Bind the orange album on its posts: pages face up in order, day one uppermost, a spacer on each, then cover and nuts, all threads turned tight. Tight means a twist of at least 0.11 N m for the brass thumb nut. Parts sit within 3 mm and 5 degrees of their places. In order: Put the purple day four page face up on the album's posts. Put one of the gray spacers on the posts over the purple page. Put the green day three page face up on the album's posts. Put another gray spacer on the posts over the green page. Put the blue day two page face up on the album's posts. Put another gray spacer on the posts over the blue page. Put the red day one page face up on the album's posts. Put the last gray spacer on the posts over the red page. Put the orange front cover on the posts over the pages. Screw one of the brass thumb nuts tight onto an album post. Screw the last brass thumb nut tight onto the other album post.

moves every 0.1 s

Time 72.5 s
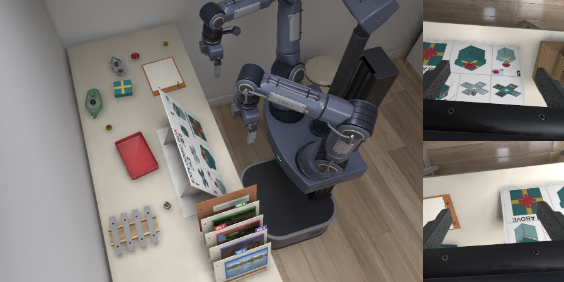C558 R501774504500600500531500405110e568718545 L528763427500600500531500405110e601716403

R501499500 L501500500
R501497500 L501497500
R501490500e500491500 L501490500e500491500
R502482500e500482500 L502482500e500482500
R502476500e500478500 L502476500e500478500
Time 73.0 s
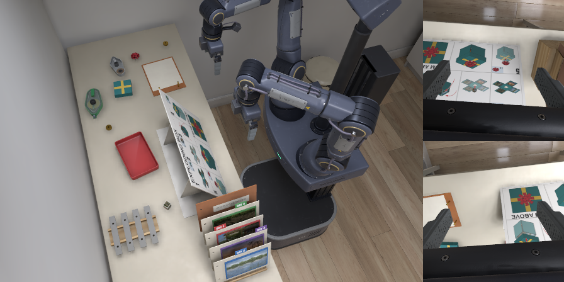C558 R501768504500600500531500405110e568715545 L528757427500600500531500405110e601713403

R501473500e500479500 L501474500e499479501
R501478500e499480500 L501478500e499480500
R501480500e500480500 L501480500e500480500
R501483500e500479500 L501482500e501479500
R502490500e501484500 L502490500e501484499
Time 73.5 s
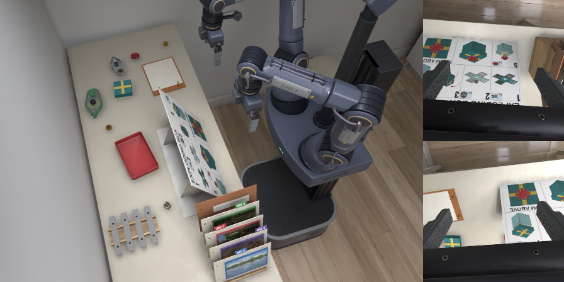C558 R501757504500600500531500405110e568703545 L527746427500600500531500405110e601701403

hold
hold
L501499500
hold
hold
B500500497
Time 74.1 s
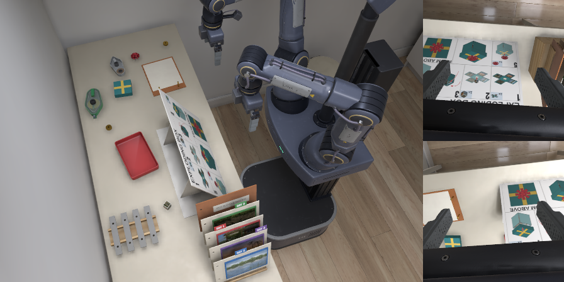C558 R501757504500600500531500405110e568701545 L527746427500600500531500405110e601699403

B502500488
R501499500 B504500477
B505499465
B506499454
B508499446
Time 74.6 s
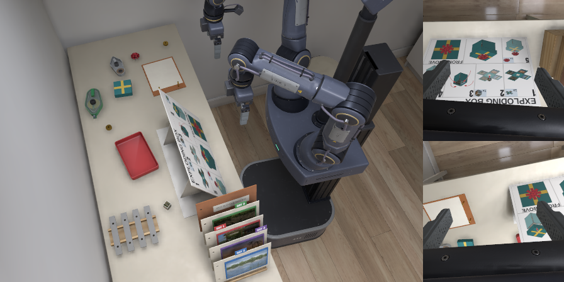C558 R502757515500600500521500402110e573701548 L521746436500600500521500402110e591699404

B509499438
B510499433
B510499426
B511499425
B511498424
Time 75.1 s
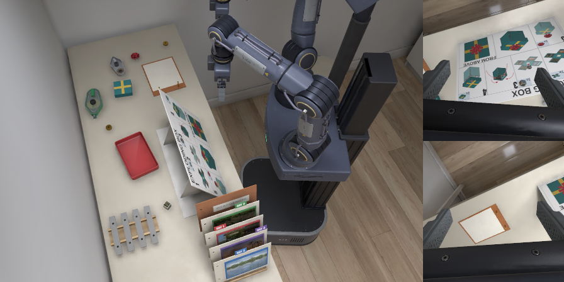C558 R511757540500600500495500400110e588701554 L508746459500600500495500400110e568699410

B511498423
B510499429
B510499432
B509499439
B508499446
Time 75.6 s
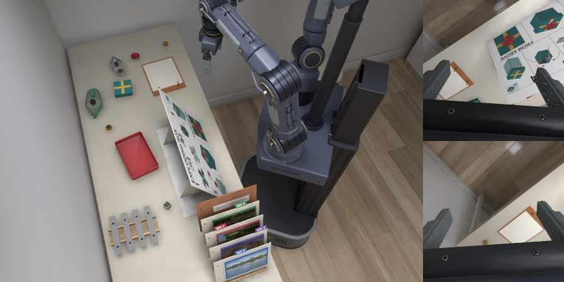C558 R526757564500600500468500405110e604701556 L502746486500600500468500405110e546699423

B506499455
B505499465
B503500476
B502500488
hold
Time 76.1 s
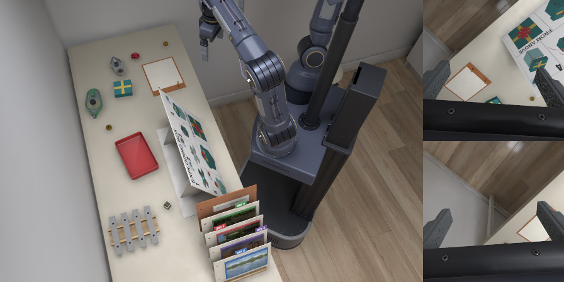C558 R535757572500600500457500410110e611701556 L501746498500600500458500409110e538699430

hold
hold
R500499499500500500460 L501500498500500500460
R496500496500502501460 L499502495501501500460
R490501492500506502460 L496505489503502501460
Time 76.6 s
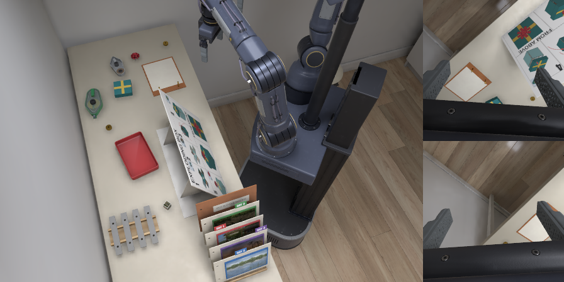C558 R533757571499600500455499411106e611701556 L501747497500600501457501410108e538699429

R481501486500510503500 L491509479506504502500
R474501482500513504460 L487513469508507503460
R474501483500513504460 L484517461510509503460
R478501486500511504460 L482520456512510503460
R487500491500507503500 L482521454513510504461
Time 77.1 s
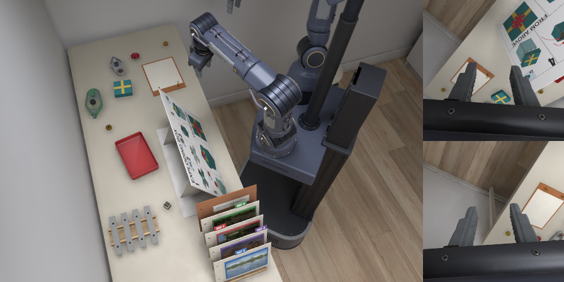C558 R521758564493600501437496422034e603701556 L492756478496598520443514419036e547702411

R496500496500503501500 L482521454513510504500
R500499499 L483519455511509503500
L485518455510507503500
L491515454508504502500
L498511450504500500500
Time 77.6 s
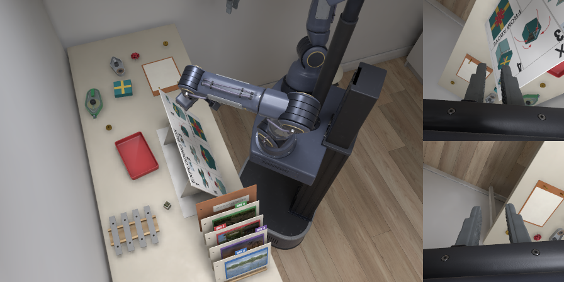C558 R520758563493600501436496423030e602701556 L484766452495592539433526430018e559705400

L505507448500495497500
L510504445498491495500e519507489
L513502444497489495500
L514502445496488494500
L515501444495488494500
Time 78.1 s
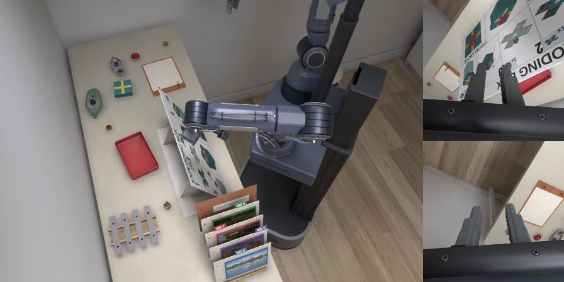C558 R520758563493600501436496423030e602701556 L490768421497594535450529418018e569709396

R501500500 L515501445495488494500
L515502444496488494500
L514502444496488493500
L514501445496488494500
L515502444495488494500
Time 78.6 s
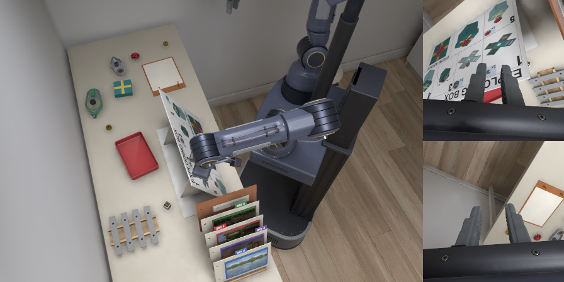C558 R520758563493600501436496423030e602701556 L498770391500596528474527408018e572708398

L516505448494488494500e493496505
L519509450491486495500
L525515454487484496500
L530521459484482496500
L534525463481480497500
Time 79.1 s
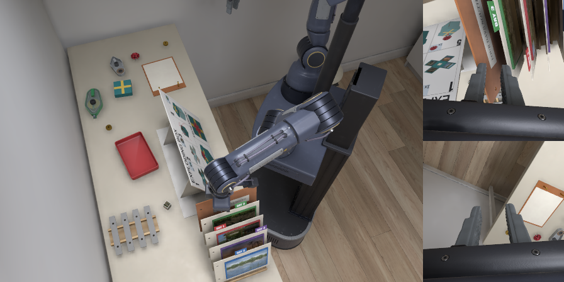C558 R520758563493600501436496423030e602701556 L511778365504600508505507400018e573706401

L536528466479479498500
L534526471480482499500
L528521476483485499500
L520514483488489499500
L512508490493494499500
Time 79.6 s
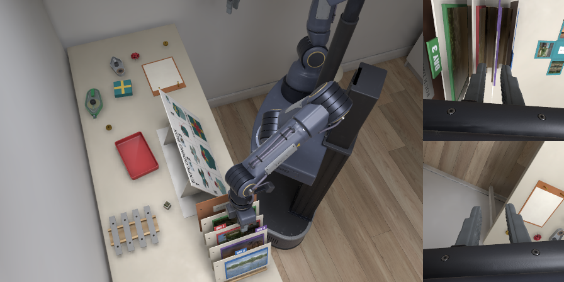C558 R520758563493600501436496423030e602701556 L526790352508597479533478408018e579705408

L506504495496497499500
hold
L500499501500500500500
hold
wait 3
R502499501
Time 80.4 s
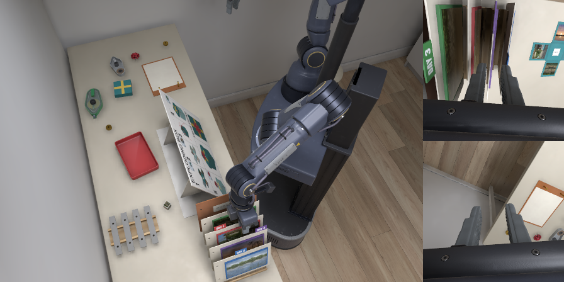C558 R520758563493600501436496423030e602701556 L527790351509597477534475409018e579704409

hold
hold
hold
L500502499
L500504498
L500509497e495500496
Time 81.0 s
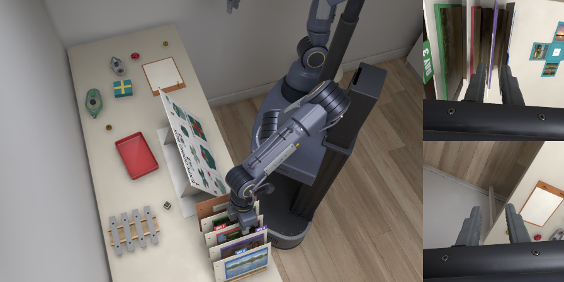C558 R520758563493600501436496423030e602701556 L527791350509597477534476409018e578704409

L500515496500501500500
L501521495
L502525494
L503526494
L503525495
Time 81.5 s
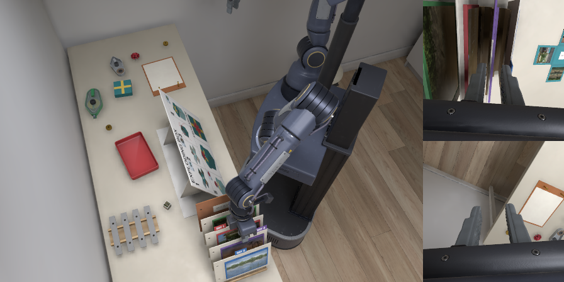C558 R520758563493600501436496423030e603701556 L527803347509597477533476409018e569703406

L502519496
L502514497
R501500500 L502508498
L501504499
hold
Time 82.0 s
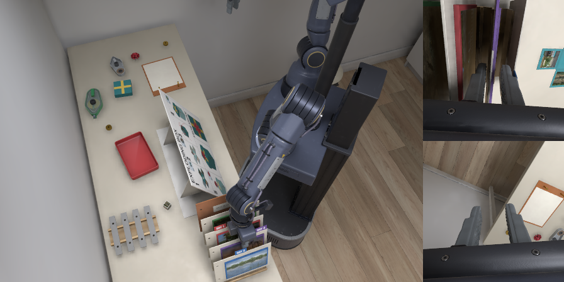C558 R520758563493600501436496423030e602701556 L528810346509597477533476409018e561703405

L501500500
hold
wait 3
L501499501
hold
hold
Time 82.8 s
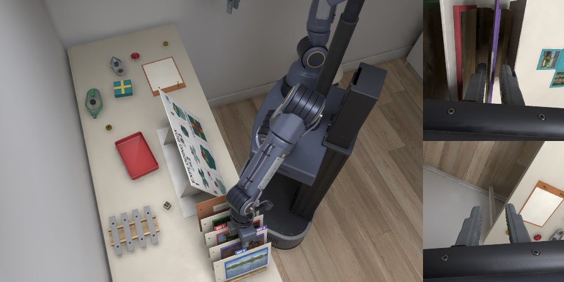C558 R520758563493600501436496423030e602701556 L528810346509597477533475409018e561703405

hold
L501499500500500500482
hold
hold
hold
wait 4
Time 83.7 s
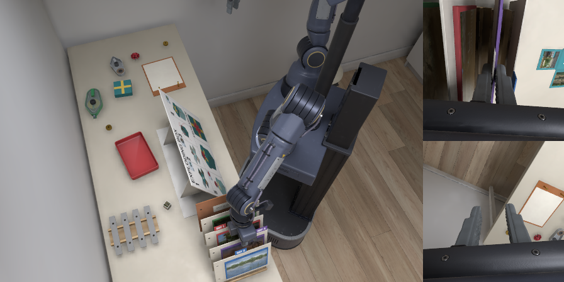C558 R520758563493600501436496423030e602701556 L528810346509597477533475409005e562703405

R499500500500499501500 L500498501
R497500498499496503500 L500495501
R492500495498492508500 L499489502
R487499491496487513500 L496480503
R482499487494482516500 L493470504
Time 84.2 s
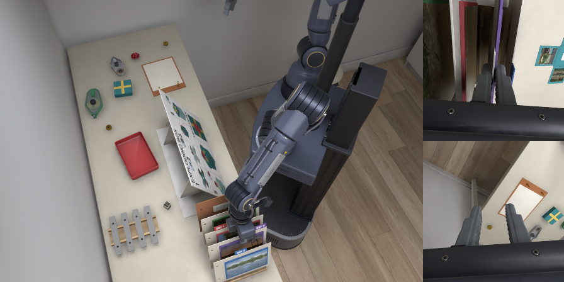C558 R515758560479598494451484415030e605701556 L526804347509597477533475409005e565703407

R478500484493478520500 L489461505
R477499481493477522500 L486456506500500501500
R479498479493477523500 L484453507499500503500
R482497477492478524500 L485452509497499506500e529506501
R486496475491479524500 L486451511494498511500
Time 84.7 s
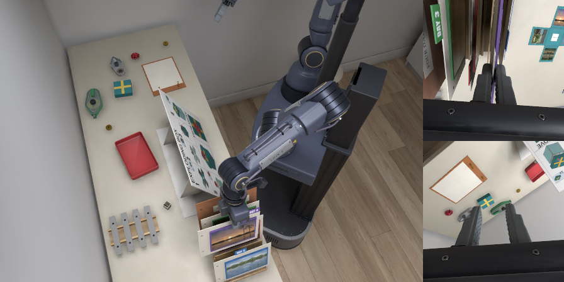C558 R504758548450579466502461408030e610701556 L518779351503596474536475410005e578704408

R489496474490481524500 L488451513491498517500
R489496473490481524500 L489449515489498521500
R491496474491482524500 L490449516488498523500
R491496474491482524500 L489447517487497525500
R492495475491482524500 L490452521490496523500
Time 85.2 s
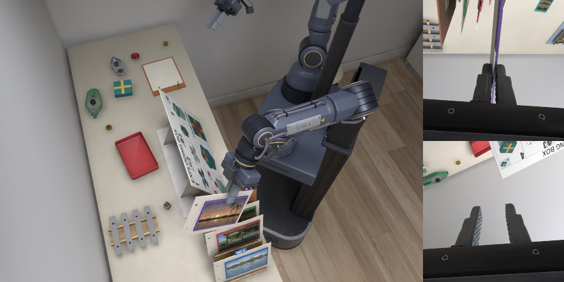C558 R498756533439544434551458425030e606701557 L513750359467581452552474419005e602712416

R491495477491482525500 L491458526495496519500
R491494479491482527500 L491469535504496513500
R492494480491482528500 L491481546513496508500e502501502
R492495482491483528500 L491491553520496504500e495497498
R493495483492483528500 L491497557524496501500e490494497
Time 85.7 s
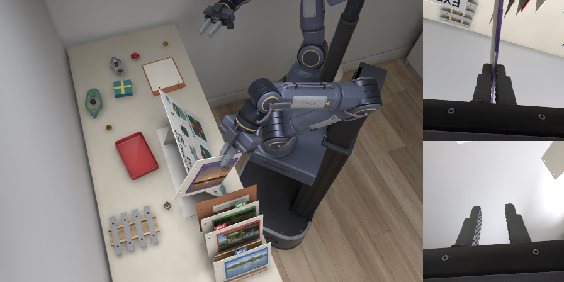C558 R494753522454503411587483454030e586705564 L508738383456582464562499422005e607714421

R494495483492483528500 L491500561527496499500
R495496484491483528500 L492500563528496498500
R496497486492485525500 L491501561528496496500
R497498487494487522500 L490503561529495494500
R499498489495489518500 L488504562529495491500
